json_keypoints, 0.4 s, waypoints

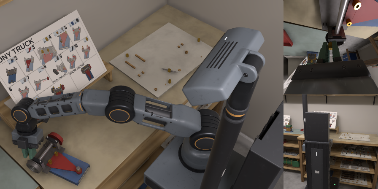R 540 419 107, -15 31 -94, -89 -45 0, 12. Base. Camera -185 659 1186, 41 -51 -76, -78 -63 0
{"arm": {"points": [558.8, 381.9, 220.1, 554.7, 425.9, 107.4, 526.2, 411.4, 107.3]}, "base": [0.0, 0.0, 0.000]}

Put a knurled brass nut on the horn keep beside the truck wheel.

{"arm": {"points": [558.2, 380.6, 213.0, 553.5, 424.2, 100.3, 527.0, 411.0, 100.2]}}
